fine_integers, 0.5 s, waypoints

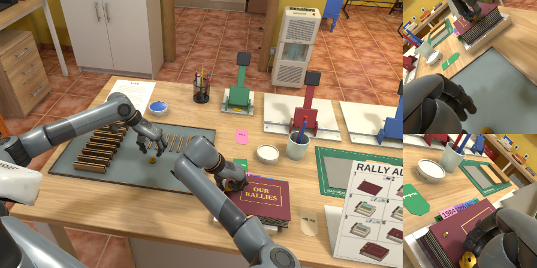R 618 -102 93, -1 1 -100, 65 -76 -1, 28, tips 16 25 123, 26 70 124, 6 70 124, -13 41 60. L 639 227 68, 0 2 -100, -41 91 2, 36, tips 16 -21 124, 26 -73 125, 6 -73 125, -13 -40 66. Base. Camera 12 -329 870, 66 37 -65, 50 -86 3
61817,-10160,9255,-29340,-10936,151,2848,1597,2468,12319,2561,6975,12419,560,6958,12441,-1334,4118,5961,63910,22706,6802,-6553,30670,317,3568,1649,-2073,12388,2589,-7284,12472,560,-7298,12459,-1311,-4023,6623,0,0,0

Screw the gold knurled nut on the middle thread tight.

61843,-10186,9203,-23711,-20495,137,3025,1700,2337,12318,2564,7033,12418,560,7005,12441,-1325,4074,6601,63922,22738,6709,-6552,30670,317,3576,1658,-2064,12390,2580,-7289,12470,560,-7270,12463,-1335,-4062,6591,14,0,3
